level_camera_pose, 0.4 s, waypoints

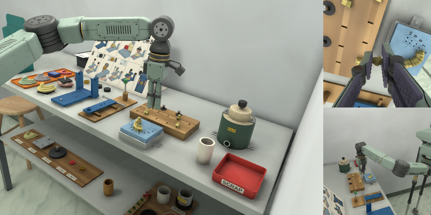R 15 354 771, 0 100 0, -27 0 -96, 14. Base. Camera 461, 5 43 90, 99 -10 0
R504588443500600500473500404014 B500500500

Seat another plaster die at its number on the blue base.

R498591424500600500525500403009
